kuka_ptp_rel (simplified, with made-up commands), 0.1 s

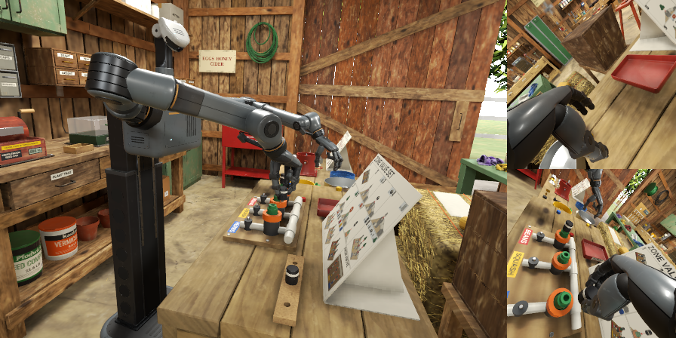R joints 88 75 -90 115 106 -38 -14, 560 -116 162, 1 0 -100, 42 91 0, 21, tips 16 27 124, 25 65 125, 6 64 124, -14 42 56. L joints 34 87 -42 103 76 -46 20, 610 414 130, -1 1 -100, -99 17 1, 70, tips 17 -3 124, 27 -90 125, 6 -90 125, -13 -40 67. Torso joints 666. Base. Camera 784 -913 431, -36 90 -25, 92 38 4

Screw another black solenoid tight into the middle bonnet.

R: PTP_REL {A1 0.49, A2 -2.23, A3 1.05, A4 0.30, A5 0.00, A6 -0.91, A7 0.05}
R: GRIP(6.5)
L: GRIP(70.1)
